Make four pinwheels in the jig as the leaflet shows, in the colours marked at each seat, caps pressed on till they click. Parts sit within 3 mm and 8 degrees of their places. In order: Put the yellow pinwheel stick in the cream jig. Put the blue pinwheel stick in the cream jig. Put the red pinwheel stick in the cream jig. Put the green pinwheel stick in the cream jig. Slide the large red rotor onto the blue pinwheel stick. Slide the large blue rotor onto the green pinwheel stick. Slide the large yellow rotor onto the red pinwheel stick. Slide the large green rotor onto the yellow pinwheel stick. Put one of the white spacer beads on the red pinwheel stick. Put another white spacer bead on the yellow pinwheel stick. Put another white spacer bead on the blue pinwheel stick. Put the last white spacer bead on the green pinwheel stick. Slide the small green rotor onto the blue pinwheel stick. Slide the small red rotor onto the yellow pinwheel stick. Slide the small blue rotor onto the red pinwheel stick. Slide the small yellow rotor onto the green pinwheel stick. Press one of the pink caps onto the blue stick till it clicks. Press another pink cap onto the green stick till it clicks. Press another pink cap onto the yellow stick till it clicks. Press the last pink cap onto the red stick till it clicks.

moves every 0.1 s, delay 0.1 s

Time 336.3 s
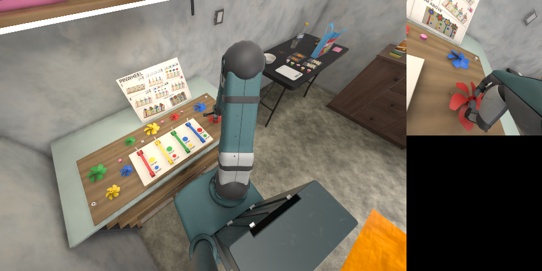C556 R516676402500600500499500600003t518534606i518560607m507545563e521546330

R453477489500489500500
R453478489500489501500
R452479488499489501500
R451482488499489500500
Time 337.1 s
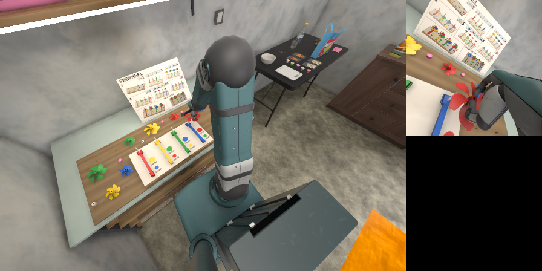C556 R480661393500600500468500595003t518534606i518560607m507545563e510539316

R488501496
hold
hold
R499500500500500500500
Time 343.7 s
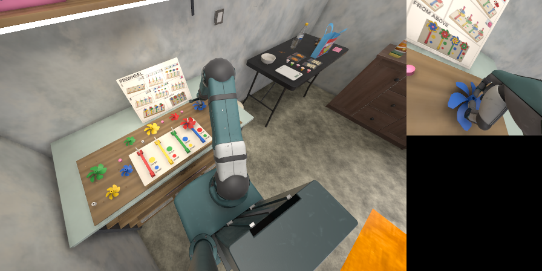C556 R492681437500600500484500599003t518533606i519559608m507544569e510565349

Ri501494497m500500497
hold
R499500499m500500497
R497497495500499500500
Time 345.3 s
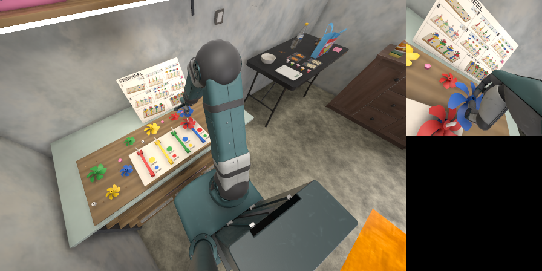C556 R469661400500600500462500592003t518533607i519559608m507545562e505542321

R469499456499490500500
R470501458499490500500
R473502462500491500500
R480502471500493500500
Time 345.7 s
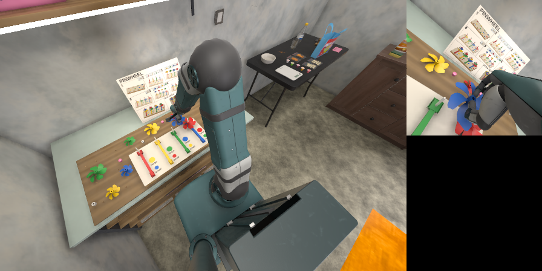C556 R458660383500600500449500586003t518533607i519559608m507545562e503539312

R486502481499495500500
R492502490499498500500
hold
hold
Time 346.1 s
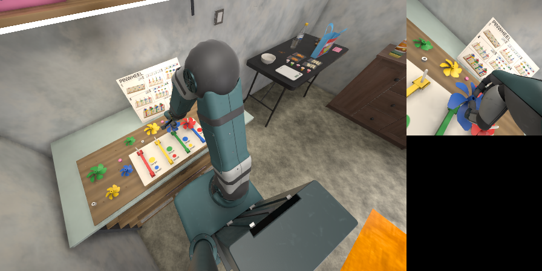C556 R452661374500600500443500582003t518533607i519559608m507545562e502538309

hold
hold
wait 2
R500502500
R500505500
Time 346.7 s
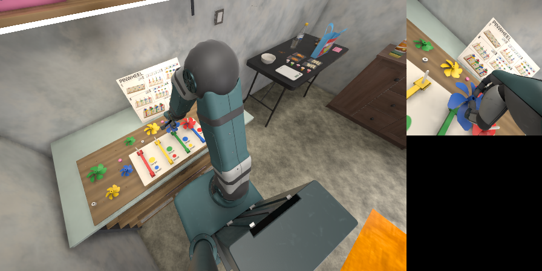C556 R452661374500600500443500582003t518533607i519559608m507545562e502538309

R500512500
R500520500
R500528500
R500531500
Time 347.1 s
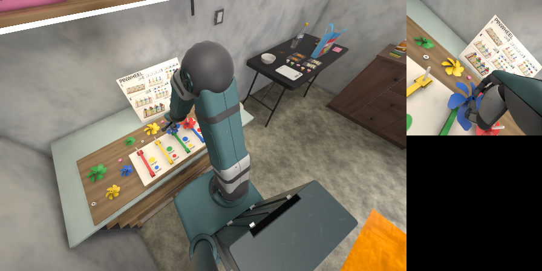C556 R452666374500600500443500582003t518533607i519559608m507545562e499540313

R500525500
R500516500
hold
hold
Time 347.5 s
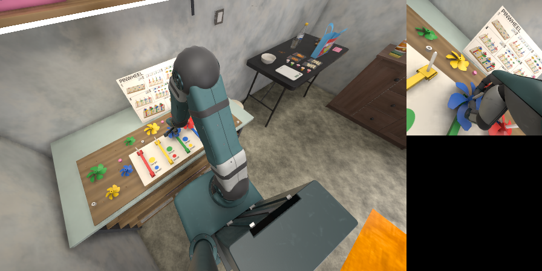C556 R452676374500600500443501582003t518533607i519559608m507545562e494545320

R500500499
hold
R500500500t501505498i500496498
Rt500502499i500498499
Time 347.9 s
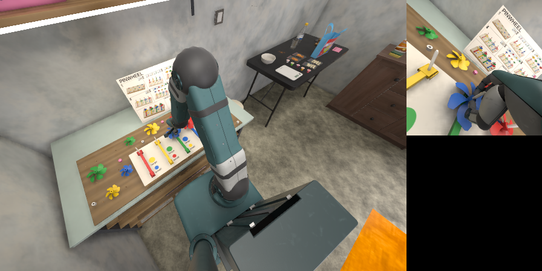C556 R452677374500600500443500582003t518533607i519559608m507545562e494545320

R500501500t500499500i500501500
R500501500t500496501i500503500
Rt500495501i500504500
hold
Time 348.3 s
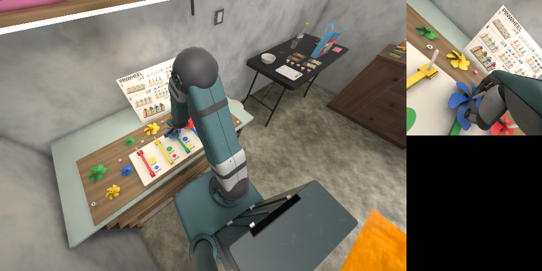C556 R452677374500600500443500582006t518532607i518560608m507545562e494546321

R500499500t500497500
R500493500t500498499
R500485500t500500499i500502500m500500501
R498473501t500502500m500499505
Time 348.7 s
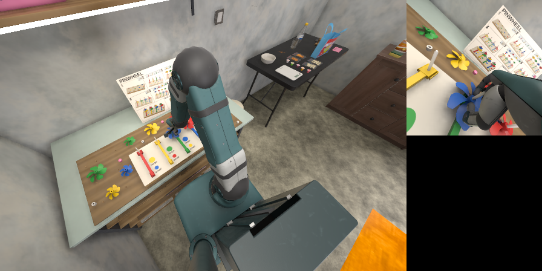C556 R452676374500600500443500582011t518528607i518563608m507545562e495545320

R495467502500499500500m500498507
R485476505500497500500t499501500i499500500m500498508
R474492509500496500500m500500506
R463510514500495500500m499501505
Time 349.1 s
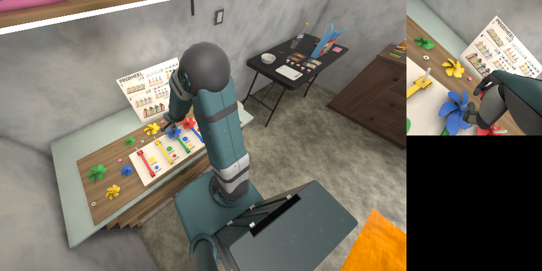C556 R449665375500600500441500581010t518529607i518565608m507543569e498540313

R456520515500495500500
R454525515500495500500
R454526515500495501500m500500501
R455526515501495501500
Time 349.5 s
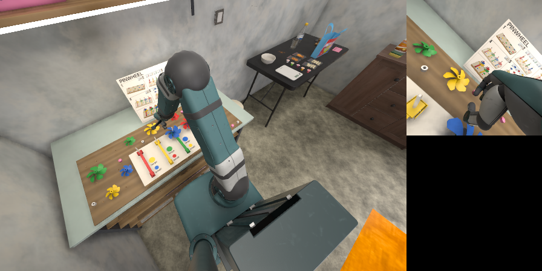C556 R432671381501600499435501576010t517529607i517565608m506544573e488548321

R458524514501496501500
R468518510501497501500
R480511506
R491505503500499501500
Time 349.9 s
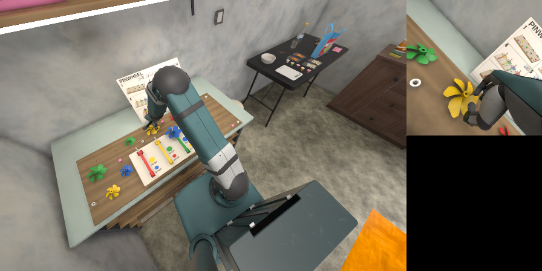C556 R416681387501600500431501572010t517529607i517565608m506543574e477560328

hold
hold
hold
R500500500500500500500
hold
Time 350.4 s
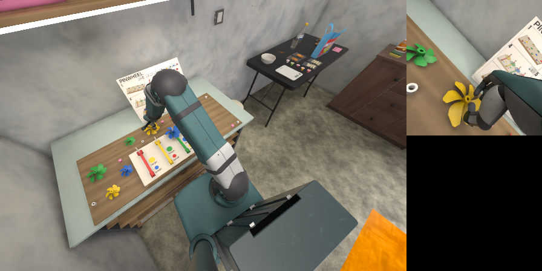C556 R414682388500600500431500572010t517529607i517565608m506543574e476562329

hold
R499501499
R497504497500499500500
R496507497
R497508497500499500500
R498507498
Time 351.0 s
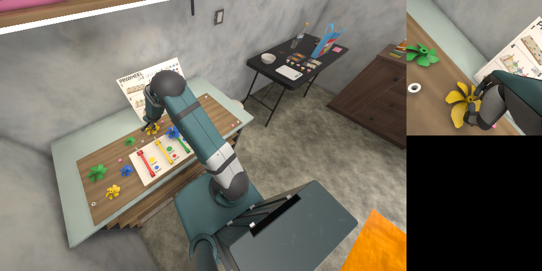C556 R413684387500600500430500571010t517529607i517565608m506543574e475563329

R499505499t501505500i501494500
R500503500
R500502500t500505500
Rt500498500i501495500
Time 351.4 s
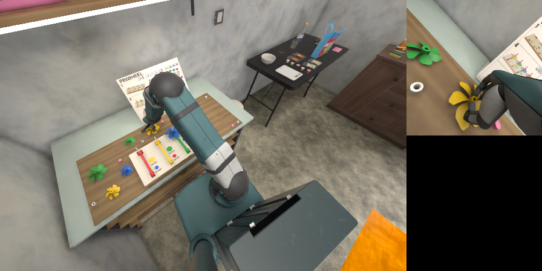C556 R412686386500600500430500571005t518532607i518561608m506543574e474564330

Rt500499499i500498499
Rt500502498i500497498m500500498
R501501499t500506497i500496497m500500497
R501495500m500500497
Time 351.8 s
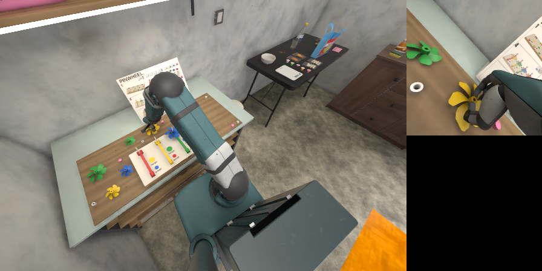C556 R412686386500600500430500571005t518531606i518558607m506543574e473565330

R500489500t501505498i501495498m500500497
R500486500i501494498m500500497
R500486500m500500497
R500491500
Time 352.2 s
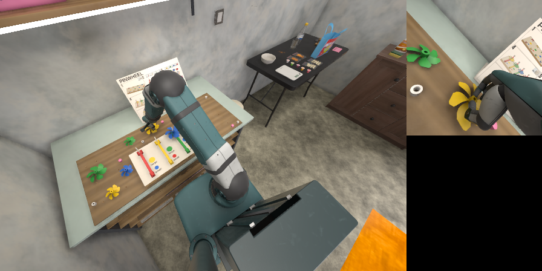C556 R412683386500600500430500571003t518533606i518559608m506544570e475562328

Rm500500497
hold
hold
R500496494500499500500m500500497
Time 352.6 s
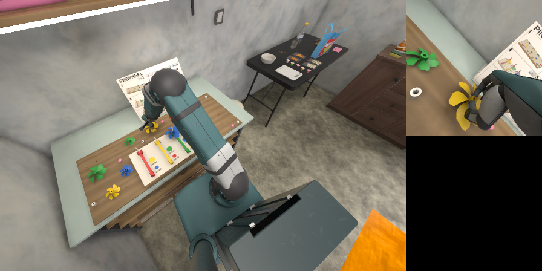C556 R412680386500600500430500571003t518533606i518559608m506544566e476561328

R499491486500498500500
R497483472500495500500
R495477461500493500500m500501499
R494473454500492500500
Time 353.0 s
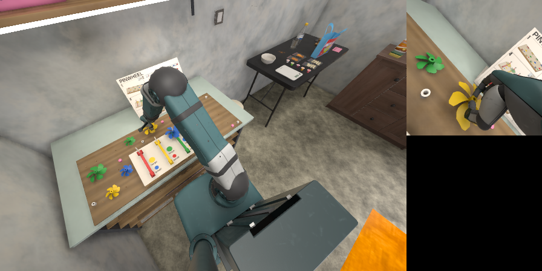C556 R411677380500600500427500569003t518533606i518559608m506544564e477557324

R494472451500492500500
R493473449499491500500
R493475448499491500500
R493483448499491500500
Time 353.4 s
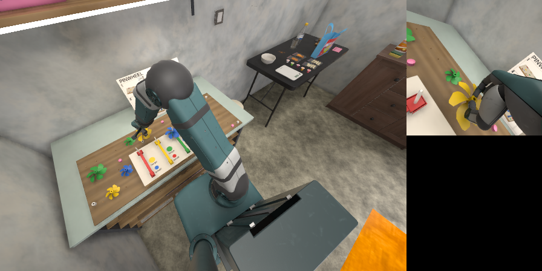C556 R409666361500600501420499559003t518533606i518559608m506545563e482547311

R493491450499491500500
R494498461499492499500
R496501474499495499500
R497501486
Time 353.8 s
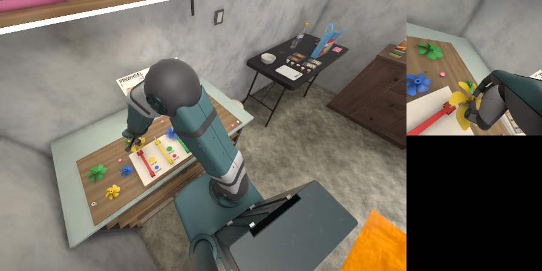C556 R407661342500600500413500549004t518533606i518559608m506545563e485542303

R498501494500499500500
hold
R500500499500500500500
hold
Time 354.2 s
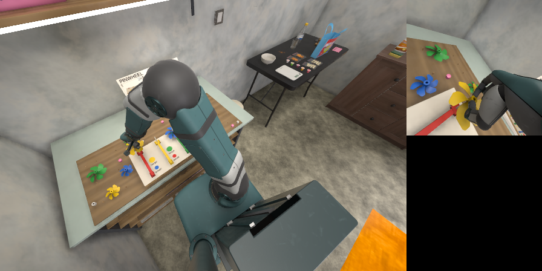C556 R407661339500600500412500547004t518533606i518559608m506545563e485542301

hold
hold
R500502500
R500506500
R500513500
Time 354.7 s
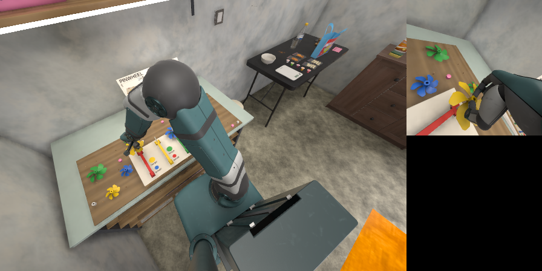C556 R407661339500600500412500547004t518533606i518559608m506545563e485542301

R500520500
R500527500
R500530500
R500525500
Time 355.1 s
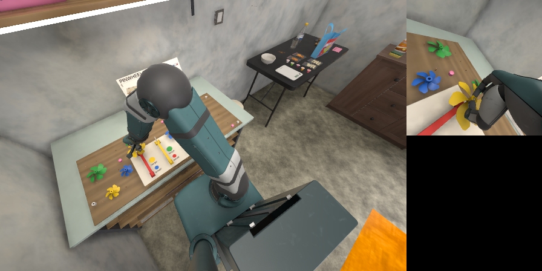C556 R407669339500600500412500547004t518533606i518559608m506545563e480545304

R500516500
hold
R500502500
hold
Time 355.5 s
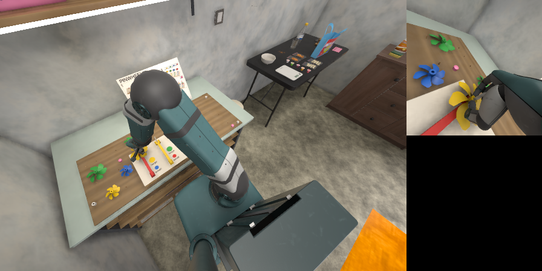C556 R407677339500600500412500547004t518533606i518559608m506545563e475549306

hold
hold
Rt500502499i501497499
R500501500t500499500i500499500
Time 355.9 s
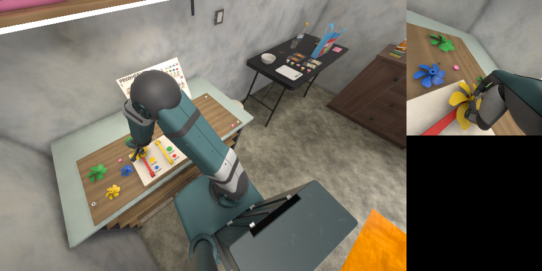C556 R407677339500600500412500547004t518533606i518559608m506545563e475549307

Rt500498500i500502500
Rt500495501i499504499
Rt500496500i499504500
R501499500
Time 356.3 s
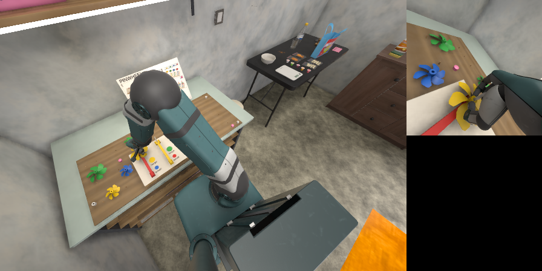C556 R407677339500600500412500547008t518530607i518561607m506545563e475550307

R501494500i500502501
R500486500t500501500i500503500m500500502
R499474499i500502500m500499506
R496466498500499500500m500498507
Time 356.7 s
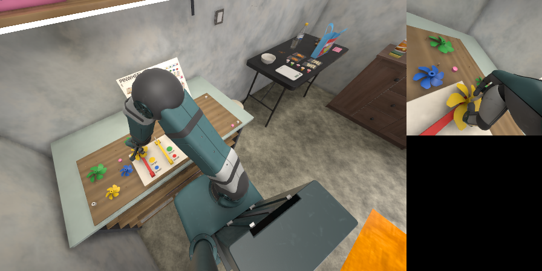C556 R407673339500600500412500547011t518528607i518564608m506545564e476548306

R487472494500497500500m500499507
R476485490500496500500m500500505
R465501485500494500500m500501504
R459512481500493500500
